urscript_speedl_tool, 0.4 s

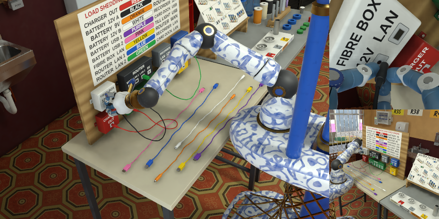R -285 794 1109, -70 48 53, 42 87 -24, 3, tips 0 -15 145, 5 7 144, -5 2 143. Base. Camera 975, -5 60 80, 100 8 0

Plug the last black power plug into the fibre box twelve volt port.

speedl(in_tool([0.000, 0.007, -0.009, 0.05, -0.01, -0.02]), a=5)
rq_move(248)
set_thumb([0.000, 0.000, 0.000])
set_index([0.000, 0.000, 0.000])
set_middle([0.000, 0.000, 0.000])
set_base([0.000, 0.000, 0.000])
